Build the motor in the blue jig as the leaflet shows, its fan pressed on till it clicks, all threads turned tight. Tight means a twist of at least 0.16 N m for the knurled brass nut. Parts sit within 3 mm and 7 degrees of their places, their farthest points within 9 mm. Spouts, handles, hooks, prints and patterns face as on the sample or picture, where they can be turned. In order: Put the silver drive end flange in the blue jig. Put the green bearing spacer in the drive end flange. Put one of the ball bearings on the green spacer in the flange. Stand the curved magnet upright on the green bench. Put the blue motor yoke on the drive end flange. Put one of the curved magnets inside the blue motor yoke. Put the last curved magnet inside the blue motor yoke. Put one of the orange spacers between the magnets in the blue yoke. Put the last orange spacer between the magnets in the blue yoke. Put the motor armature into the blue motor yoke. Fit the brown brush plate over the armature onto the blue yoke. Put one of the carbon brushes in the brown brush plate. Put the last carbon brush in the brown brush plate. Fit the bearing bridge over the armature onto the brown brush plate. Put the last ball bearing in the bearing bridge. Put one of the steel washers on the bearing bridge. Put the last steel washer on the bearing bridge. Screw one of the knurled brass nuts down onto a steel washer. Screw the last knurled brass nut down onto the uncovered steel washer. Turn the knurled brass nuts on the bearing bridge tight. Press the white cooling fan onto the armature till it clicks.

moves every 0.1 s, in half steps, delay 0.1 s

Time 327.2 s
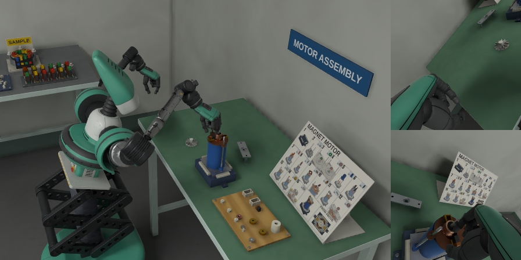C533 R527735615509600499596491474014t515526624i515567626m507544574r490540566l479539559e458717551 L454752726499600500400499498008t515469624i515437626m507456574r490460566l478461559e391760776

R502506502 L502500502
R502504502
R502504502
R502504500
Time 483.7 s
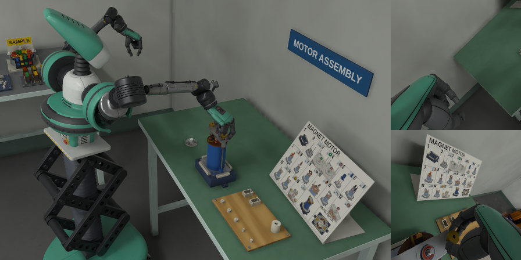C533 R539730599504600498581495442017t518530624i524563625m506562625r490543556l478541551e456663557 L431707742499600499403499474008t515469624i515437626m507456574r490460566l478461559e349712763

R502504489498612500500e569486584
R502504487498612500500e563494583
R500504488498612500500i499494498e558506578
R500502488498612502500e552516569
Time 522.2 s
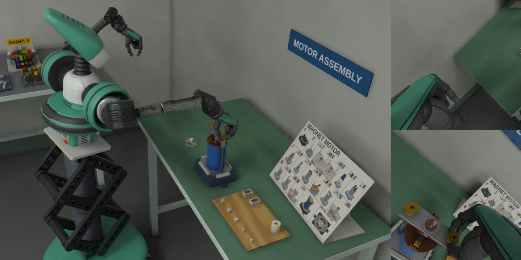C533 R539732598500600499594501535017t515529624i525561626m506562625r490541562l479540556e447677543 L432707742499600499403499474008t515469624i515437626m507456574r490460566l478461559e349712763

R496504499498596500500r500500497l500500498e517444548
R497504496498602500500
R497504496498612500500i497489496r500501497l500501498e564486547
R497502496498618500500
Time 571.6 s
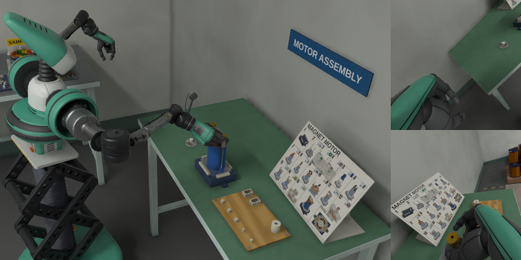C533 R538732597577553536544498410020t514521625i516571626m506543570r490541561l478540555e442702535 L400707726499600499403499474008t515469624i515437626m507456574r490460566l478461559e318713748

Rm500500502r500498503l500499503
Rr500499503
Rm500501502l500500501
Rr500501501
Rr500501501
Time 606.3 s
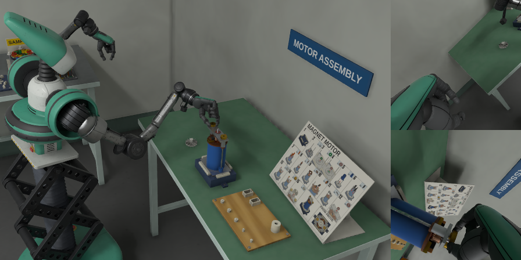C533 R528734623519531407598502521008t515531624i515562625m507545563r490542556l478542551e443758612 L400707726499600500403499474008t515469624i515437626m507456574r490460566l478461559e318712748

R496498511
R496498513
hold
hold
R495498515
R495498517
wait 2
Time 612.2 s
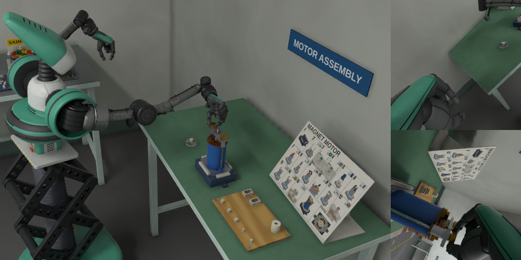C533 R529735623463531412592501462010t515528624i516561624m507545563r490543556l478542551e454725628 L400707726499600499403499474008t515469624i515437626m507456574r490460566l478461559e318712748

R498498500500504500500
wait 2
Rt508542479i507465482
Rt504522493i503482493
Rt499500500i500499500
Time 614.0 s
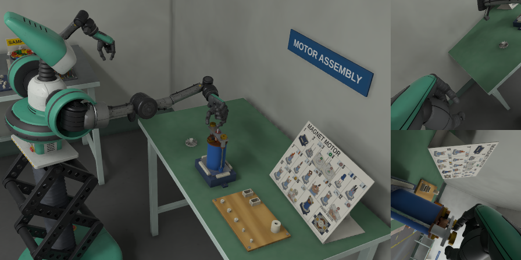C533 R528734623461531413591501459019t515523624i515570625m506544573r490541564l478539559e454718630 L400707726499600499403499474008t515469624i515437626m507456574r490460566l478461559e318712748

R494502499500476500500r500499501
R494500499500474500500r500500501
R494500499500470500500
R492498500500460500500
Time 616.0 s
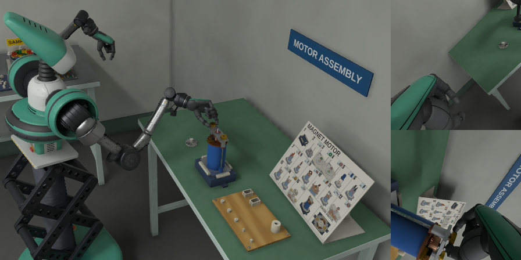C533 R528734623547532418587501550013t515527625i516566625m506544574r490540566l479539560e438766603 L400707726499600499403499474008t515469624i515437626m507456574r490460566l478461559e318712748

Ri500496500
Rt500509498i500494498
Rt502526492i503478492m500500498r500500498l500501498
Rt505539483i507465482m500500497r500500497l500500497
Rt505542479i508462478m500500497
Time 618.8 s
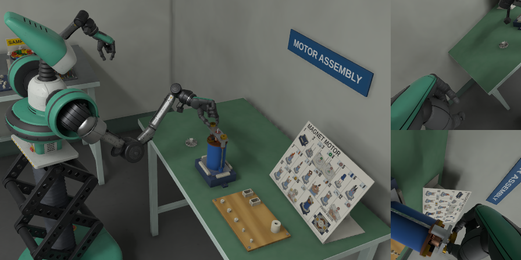C533 R528735623529532410595501531009t515529624i516562624m507545562r490542556l478542551e441761610 L400707726499600499403499474008t515469624i515437626m507456574r490460566l478461559e318712748

R500500500500504500500
R502500502500514500500
R502500502498524500500
R502500502498520500500
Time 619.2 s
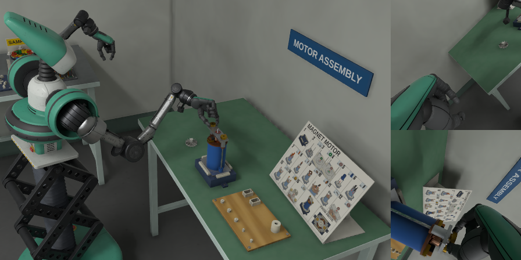C533 R528735623525532409596501527009t514529624i515562624m507545562r490543556l478542551e442760611 L400707726499600499403499474008t515469624i515437626m507456574r490460566l478461559e318712748

hold
R498498500
hold
R500498500500504502500
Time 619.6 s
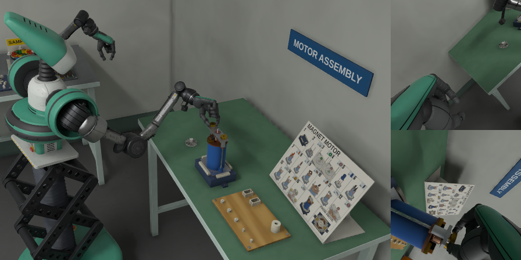C533 R528735623518531407598501519009t514529624i515562624m507545562r490543556l478542551e443757614 L400707726499600499403499474008t515469624i515437626m507456574r490460566l478461559e318712748

R502500500500516502500
R504500499500524500500
R502498500500520500500
Rt508543478i508463480
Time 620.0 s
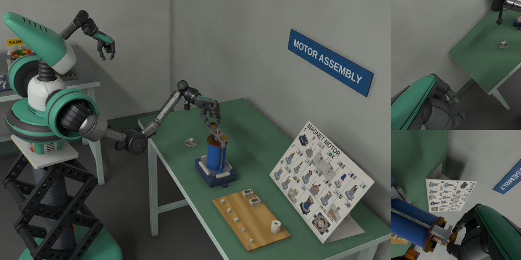C533 R528735623510532406599501511009t514529624i516562624m507545562r490543556l478542551e445754616 L400707726499600499403499474008t515469624i515437626m507456574r490460566l478461559e318712748

hold
hold
Rt505540479i508462479
Rt503526490i505475490
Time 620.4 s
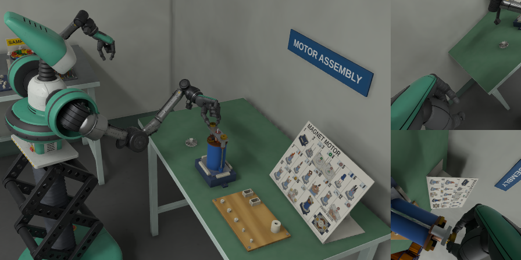C533 R528735624506532405600502507007t516531624i515562624m507545562r490543556l478542551e445753618 L400707726499600499403499474008t515469624i515437626m507456574r490460566l478461559e318712748

Rt501504499i501495499
Rt500499500i500501500
Rt500499500i500501500
Rt500499500i500501500
Rt500499500i500502500
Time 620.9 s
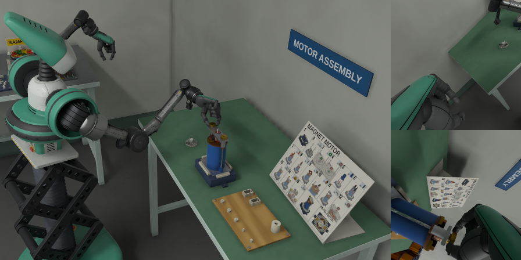C533 R528735624506532405600502507011t516528624i515565625m507545562r490543556l478542551e445753618 L400707726499600499403499474008t515469624i515437626m507456574r490460566l478461559e318712748

Rt500493500i500506500m500499503r500498502l500499502
Ri500507500m500499506r500497504l500499503
R500500500t500496500i500505500m500500507r500498507l501498506
Rt499500500i500500501m500500506l500499504
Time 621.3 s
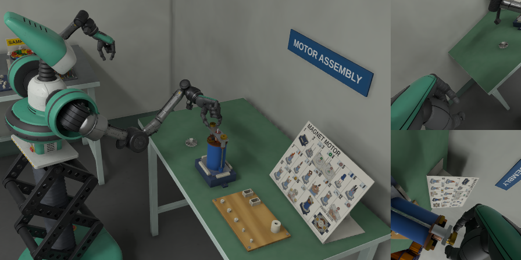C533 R528735623505532405600502506019t516522624i515570625m507544566r490541558l478541552e445753618 L400707726499600499403499474008t515469624i515437626m507456574r490460566l478461559e318712748

Rt500502500i500498500m500500505r500499503l500500502
Rt500502500i500498500m500500502r500500502l500500502
Rt500501500m500500502r500500502
Rr500500502
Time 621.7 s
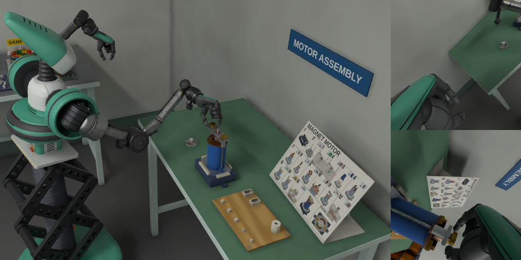C533 R528735623506532405600502506019t515523624i515570625m507544572r490540564l478540557e445753618 L400707726499600499403499474008t515469624i515437626m507456574r490460566l478461559e318712748

Rm500500502r500500502l501500501
R498498498500494500500l501500501
R495498497500480498500
R495498495500468498500l500499501
R493500495500464498500
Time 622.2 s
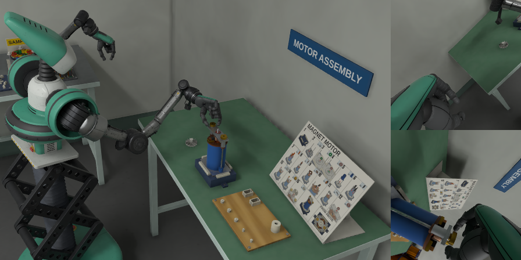C533 R528735623512532406599501513019t515523624i515570625m507544574r490540566l479540559e444755616 L400707726499600499403499474008t515469624i515437626m507456574r490460566l478461559e318712748

R493500497500468500500
R498498498500482500500
R500498500
hold
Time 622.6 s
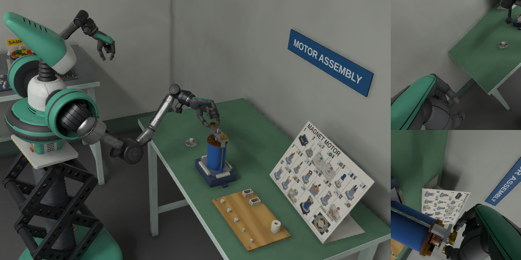C533 R528734623532531411594501534019t515523624i515570625m507544574r490540566l479539559e440762609 L400707726499600499403499474008t515469624i515437626m507456574r490460566l478461559e318712748

hold
Rt500504500i500496500
Rt500505500i500495500
Ri500495500
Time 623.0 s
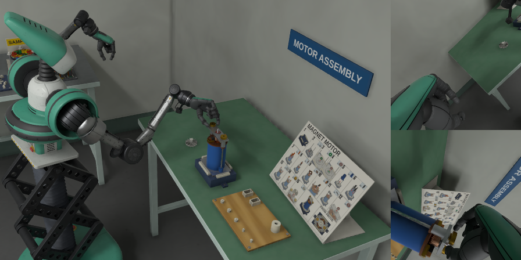C533 R528734623532531411594501534017t515524624i515570625m507544574r490540566l479539560e440762609 L400707726499600499403499474008t515469624i515437626m507456574r490460566l478461559e318712748

Rt500504500i500495500
Rt499500500i500495500
Rt500507498i501493498
R500500498t502524492i504477491m500500497r500500497l500501498
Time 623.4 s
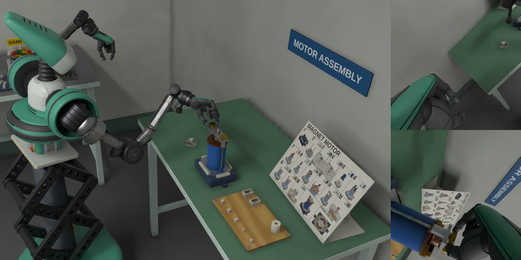C533 R528734623532531411594501534012t515527625i515564626m507544574r490540566l479539560e440762609 L400707726499600499403499474008t515469624i515437626m507456574r490460566l478461559e318712748

Rt505538482i507465481l501500497
R498500500498500500500t505541479i508461478m500500497r500500497l501501497
Rt505541479i508461478m500500497r500500497l501501497
R500500500m500500497r500500497
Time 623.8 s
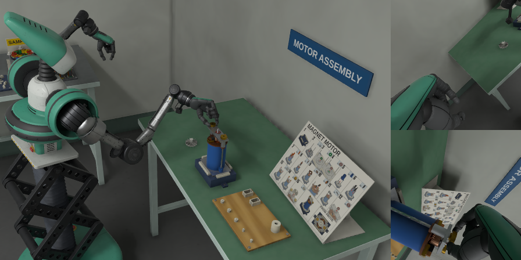C533 R528734623532531410594501534008t515530624i515563625m507544571r490540563l479540556e440762609 L400707726499600499403499474008t515469624i515437626m507456574r490460566l478461559e318712748

Rm500500497r500500497l500500498
Rm500500497r500500497l500500498
hold
Ri508460477m500500497r500501497l500501498
hold
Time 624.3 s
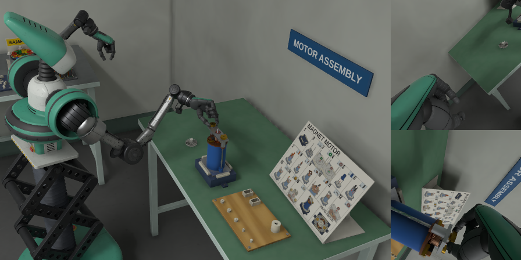C533 R528734623532531410594501534008t515530624i515563625m507544567r491540559l479540553e440762609 L400707726499600499403499474008t515469624i515437626m507456574r490460566l478461559e318712748

Rm500500497
Rm500501498r499501499l500501499
hold
hold
R499500504r500502499
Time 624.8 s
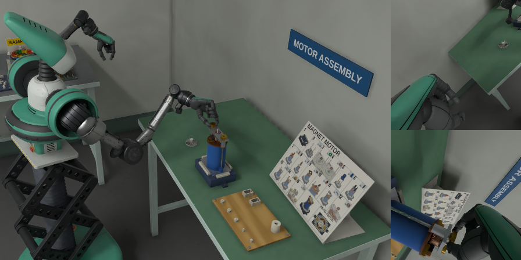C533 R528734623532531410594501534008t515530624i516563625m507545563r490542556l478542551e440762609 L400707726499600499403499474008t515469624i515437626m507456574r490460566l478461559e318712748

R498500509
hold
R497500507
hold
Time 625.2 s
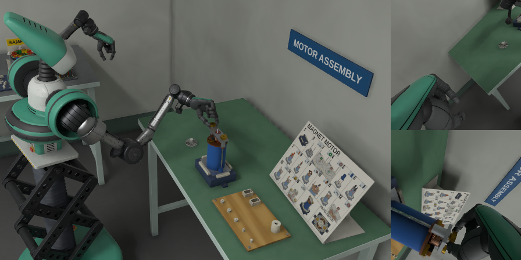C533 R528734623532531410594501534008t515531624i516563625m507545563r490543556l478542551e440762609 L400707726499600499403499474008t515469624i515437626m507456574r490460566l478461559e318712748

hold
R496500509
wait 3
R496498511
hold
R494500513
hold
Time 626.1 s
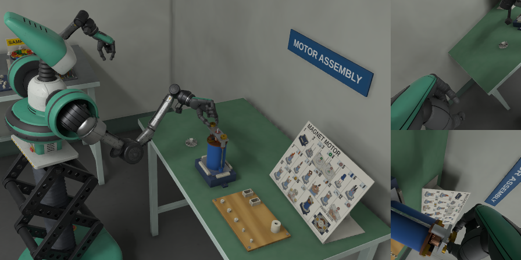C533 R527734623532531410594501533008t515531624i516563625m507545563r490543556l478542551e440762610 L400707726499600500403499474008t515469624i515437626m507456574r490460566l478461559e318712748

R496498511
hold
hold
R498500502
R502500498
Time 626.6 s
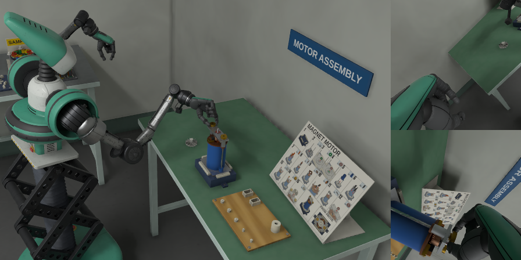C533 R527735624532531410594501534008t515531624i516563625m507545563r490543556l478542551e440762610 L400707726499600500403499474008t515469624i515437626m507456574r490460566l478461559e318712748

R502498498
hold
R500500500
hold
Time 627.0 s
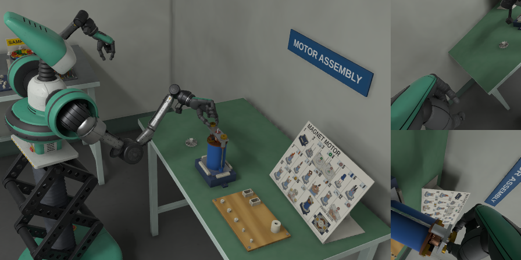C533 R528734623532531410594501534008t515530624i516563625m507545563r490543556l478542551e440762609 L400707726499600499403499474008t515469624i515437626m507456574r490460566l478461559e318712748

R500500500500502500500
R502500502500512500500
R504500501500520500500t506540479
R504500501500516500500
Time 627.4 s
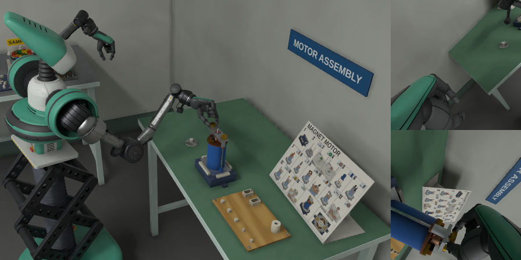C533 R528734623527531409596501529008t515530624i516563625m507545563r490543556l478542551e441761610 L400707726499600499403499474008t515469624i515437626m507456574r490460566l478461559e318712748

hold
hold
R500498500500510502500t507541479i508461478
R502498502500518502500
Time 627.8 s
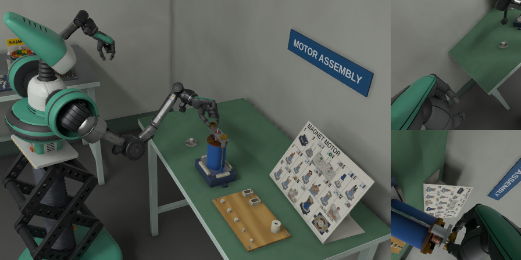C533 R528734623522531407597501523009t515530624i516563625m507545563r490543556l478542551e442759612 L400707726499600499403499474008t515469624i515437626m507456574r490460566l478461559e318712748

R502500502500514500500
hold
hold
R500498500500512500500
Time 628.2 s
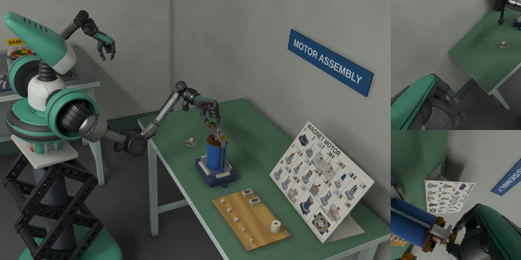C533 R528734623515531406599501516009t515529624i515562625m507545563r490543556l478542551e443756615 L400707726499600499403499474008t515469624i515437626m507456574r490460566l478461559e318712748

R502498500500520500500
R502498500500516500500
Rt507543478i508462479
hold
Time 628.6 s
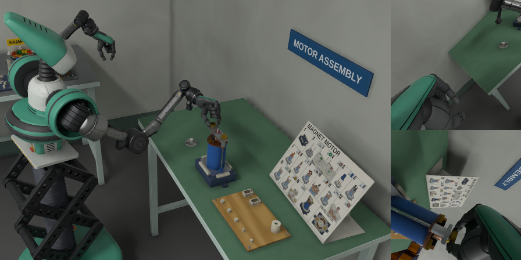C533 R528734622506531405600501507008t516530624i515562624m507545563r490543556l478542551e445753617 L400707726499600499403499474008t515469624i515437626m507456574r490460566l478461559e318712748

hold
R502498508500514500500
R504498509500524500500
R504498509500518500500
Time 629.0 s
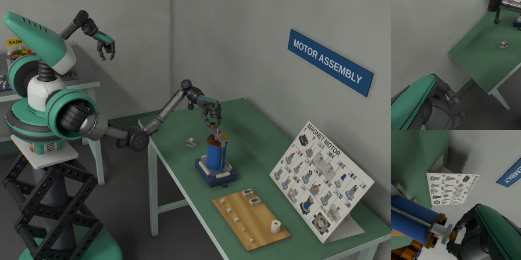C533 R528734622500531405600501500008t516531624i515562625m507545563r490543556l478542551e446752618 L400707726499600500403499474008t515469624i515437626m507456574r490460566l478461559e318712748

hold
R500498510
hold
R500498510500502500500
R502498510500512500500
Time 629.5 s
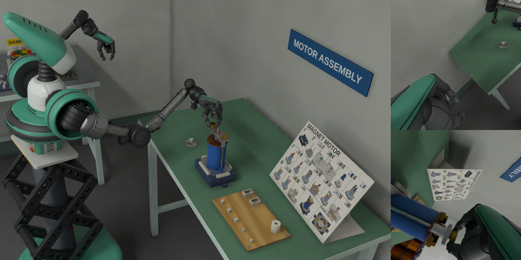C533 R528734622495531405600501495008t515531624i515562624m507545563r490543556l478542551e447748620 L400707726499600500403499474008t515469624i515437626m507456574r490460566l478461559e318712748

R504498511500522500500
R504498511500516500500
R502498512500506500500
Rt507537480
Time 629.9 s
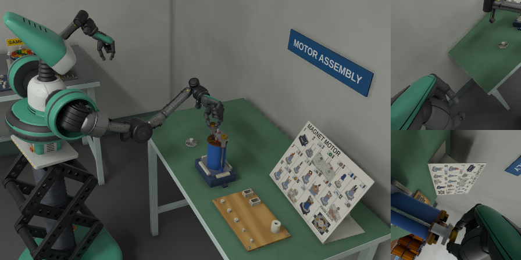C533 R528734622485531406599501485004t515534623i516561624m507545563r490543556l478542551e449743623 L400707726499600500403499474008t515469624i515437626m507456574r490460566l478461559e318712748

Rt506532482
Rt506530483i506474485
hold
R502502512
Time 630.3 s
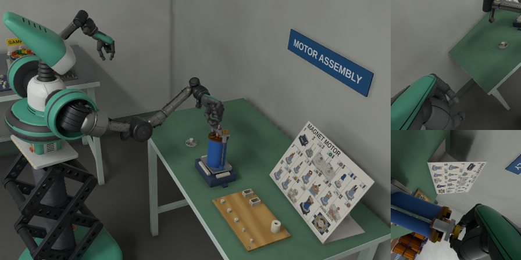C533 R528734622484531406599501483000t516542620i517550620m507545563r490543556l478542551e449743623 L400707726499600500403499474008t515469624i515437626m507456574r490460566l478461559e318712748

hold
hold
R502502510
R502502508
R501502506
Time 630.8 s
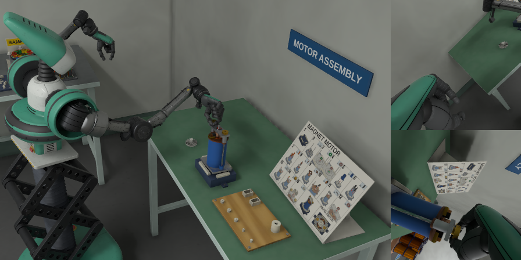C533 R528734622484531406599501483000t516542621i517551621m507545563r490543556l478542551e449743623 L400707726499600500403499474008t515469624i515437626m507456574r490460566l478461559e318712748

R499502504
R498504502
R498504502
R499502504
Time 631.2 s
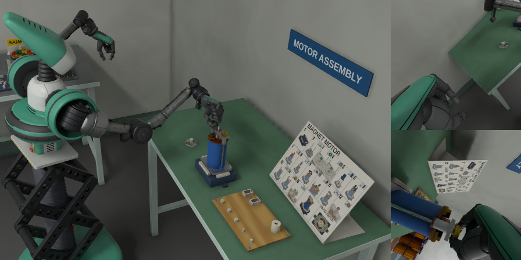C533 R527734620484531406599501483000t516542621i517551621m507545563r490543556l478542551e449744622 L400707726499600500403499474008t515469624i515437626m507456574r490460566l478461559e318712748

R499502504
R501502504
R500502502
R499502504
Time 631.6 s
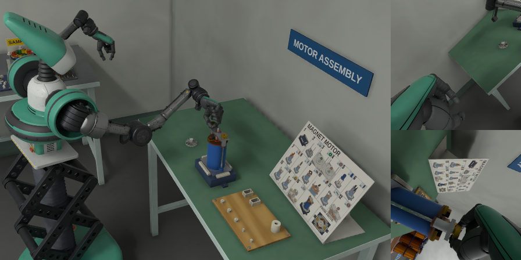C533 R527735618484531406599501483000t516542621i517551621m507545563r490543556l478542551e449746620 L400707726499600500403499474008t515469624i515437626m507456574r490460566l478461559e318712748

R499502504
R499502504
R499502504t506530483i506473484
hold
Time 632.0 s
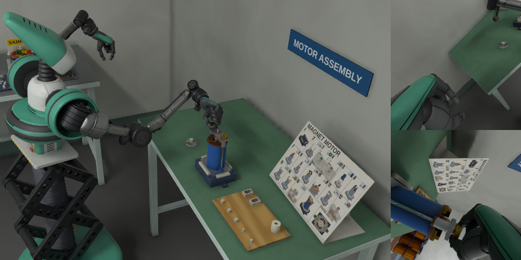C533 R526735617484531406599501484000t517543620i517551621m507545563r490543556l478542551e448747619 L400707726499600499403499474008t515469624i515437626m507456574r490460566l478461559e318712748

Ri506472484
hold
Ri506472483
Rt505523488i505477488
Rt502508497i502491497
Rt500499500i500499500
Ri500500499
Rt500499500i500500499
Rt500499499i500500499
Rt500493501i499506501m500500502r500499501l500499501
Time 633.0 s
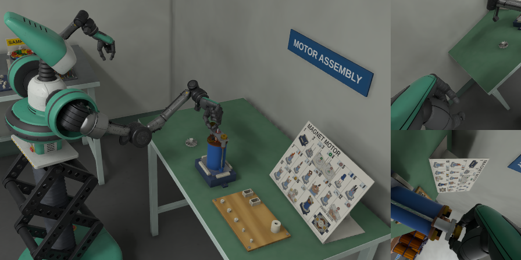C533 R526735617484531406599501484000t516540621i517555623m507545563r490543556l478542551e448747619 L400707726499600499403499474008t515469624i515437626m507456574r490460566l478461559e318712748

Rt500485503i499514502m500501504r500499502l500500503
Rt499486503i499515502m499499506r500498506l500499504
Ri499509501m499499503r500499504l501497504
Rt499496501m500498506r500497504l501498505
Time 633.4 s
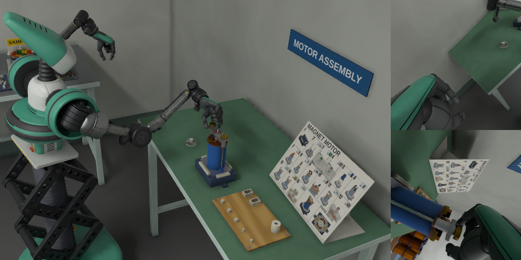C533 R526735618485531406599501484016t516526624i516570625m506545568r490541560l478541554e448747619 L400707726499600499403499474008t515469624i515437626m507456574r490460566l478461559e318712748

Rm500499504r500498503
Rt500499500m500499504r500499503
Rt500499500m500500502l500500502
Rr500500502
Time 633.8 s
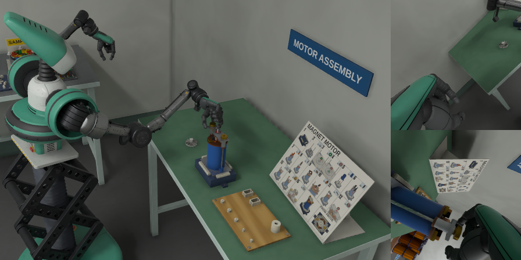C533 R526735618485531406599501484019t515523624i515571625m506543573r490539564l479539559e448747619 L400707726499600499403499474008t515469624i515437626m507456574r490460566l478461559e318712748

Rm500501501r500501501
Rr500501501
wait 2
R501498506500494500500
R500498512500486500500
R500498518500478500500
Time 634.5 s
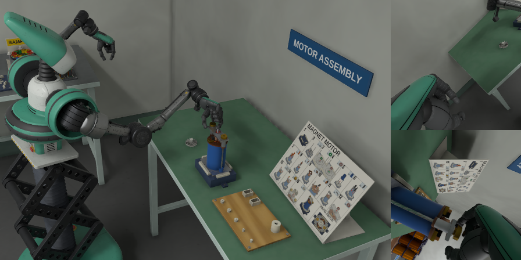C533 R527735618486531406599501486020t515523624i515571625m506544574r490540566l478539560e448748619 L400707726499600499403499474008t515469624i515437626m507456574r490460566l478461559e318712748

R500496520500474500500
R500496518500478500500
R500498512500482500500
R501500506
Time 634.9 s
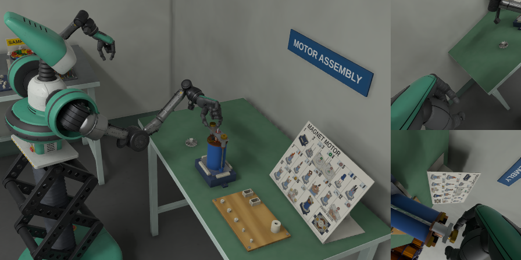C533 R527734622502531405600501502020t515523624i515571625m506544574r490540566l478539560e446752618 L400707726499600499403499474008t515469624i515437626m507456574r490460566l478461559e318712748

hold
R500498500
hold
Rt500502500i500499500
R500500500500500498500t500505500i500497500
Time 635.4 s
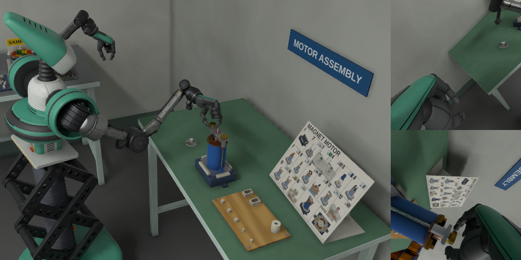C533 R528734623506531405600501507019t515523624i515571625m506544574r490540566l478539560e445753618 L400707726499600499403499474008t515469624i515437626m507456574r490460566l478461559e318712748

hold
Rt500504500i500497500
Rt500504500i500497500
Rt500499500i500497500
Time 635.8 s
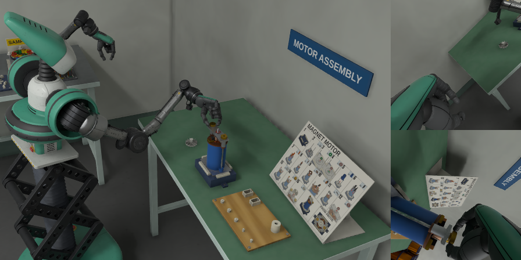C533 R528734623506531405600500507013t515527624i515568625m506544574r490540566l478539560e445753617 L400707726499600499403499474008t515469624i515437626m507456574r490460566l478461559e318712748

Ri500497500
Ri500497501
Ri500497500
Ri500495500
Rt501508499i501491498
Rt502525492i504476491m500500498r500500498l501500498
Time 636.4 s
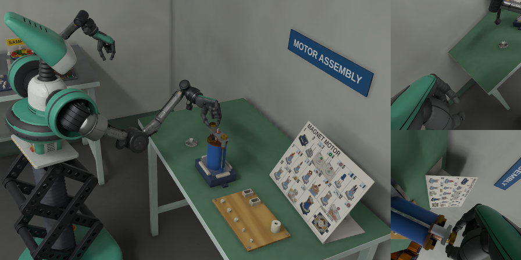C533 R528734623506531405600500507013t515526624i515564626m506544574r490540566l478539560e445753617 L400707726499600499403499474008t515469624i515437626m507456574r490460566l478461559e318712748

Rt504538483i507463480m500500497r500500497l501500497
Rt505541480i508460477m500500497r500500497
Rt505541480i508460477m500500497r500500497l501500497
Rm500500497r500500497
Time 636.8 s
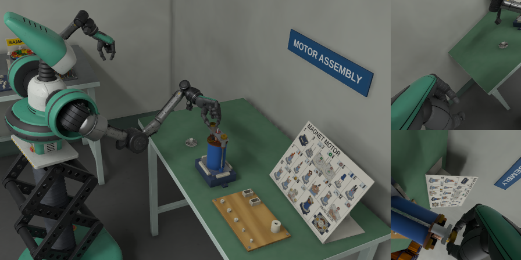C533 R528734623506531405600500507008t515530624i516562625m507544571r490540563l479539557e445753617 L400707726499600499403499474008t515469624i515437626m507456574r490460566l478461559e318712748

Rm500500497r500500497l500500498
Rm500500497r500500497l500500498
hold
Rm500500497r500501498l500501498
